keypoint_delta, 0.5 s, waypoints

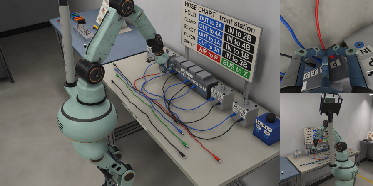R 117 962 1676, 32 94 15, 54 -31 78, 0, tips 0 -9 132, 10 2 132, -6 -1 132. Base. Camera 1004, -4 56 83, 100 7 0

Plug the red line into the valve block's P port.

R493500496489508482515492521t500523480i472487469m529488466 B500500500
